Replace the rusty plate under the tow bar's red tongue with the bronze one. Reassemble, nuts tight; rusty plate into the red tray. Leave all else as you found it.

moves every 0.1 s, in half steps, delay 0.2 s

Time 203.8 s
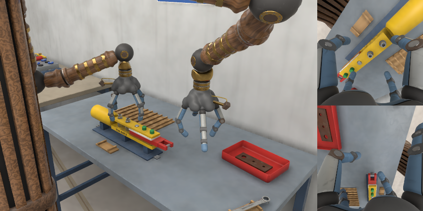C521 R538629506500600501400500501080t500450679i644500660m500549679r356500660e560503420 L464637576500600499422501563156t500590679i585500679m500414679r415500679e364595562

L496500500500402500500t500491500i489500500m500511500r511500500
L496498500500404500500t500491500i488500500m500511500r511500500
L496498500500404500500t500491500i488500500m500512500r512500500
L496498500500404500500t500491500i488500500m500512500r512500500e516504472
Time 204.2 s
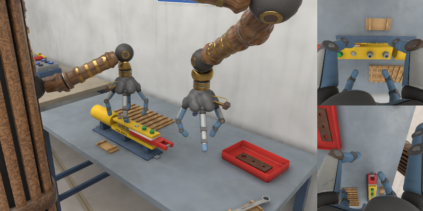C521 R538629506500600501400500501080t500450679i644500660m500549679r356500660e560503420 L464638576500600500400500491133t500580679i572500679m500428679r428500679e367597551

L496498500500404500500t500491500i488500500m500512500r512500500
L497498501500404500500t500489500i488500500m500513500r513500500
L497498501500404500500t500488500i487500500m500513500r513500500
L496500500500406500500t500488500i487500500m500513500r513500500
